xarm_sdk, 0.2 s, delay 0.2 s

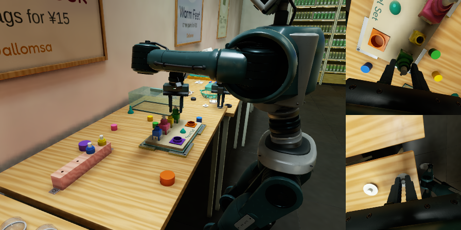R 307 -409 869, 0 0 -100, -99 -11 0, 10. L 410 -48 933, 0 0 -100, 93 36 0, 35. Base. Camera -37 808 1283, 44 -82 -36, -88 -48 1
right.set_servo_cartesian([307.2, -408.9, 868.6, 179.9, 0.1, -83.6])
right.set_gripper_position(78)
left.set_servo_cartesian([410.2, -47.5, 933.1, 179.9, -0.1, 111.1])
left.set_gripper_position(274)
base.move(0.0, 0.0, 0.0)

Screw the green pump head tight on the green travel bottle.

right.set_servo_cartesian([307.3, -408.9, 868.3, 179.9, 0.1, -83.6])
right.set_gripper_position(53)
left.set_servo_cartesian([410.1, -47.6, 932.5, 179.7, 0.0, 162.4])
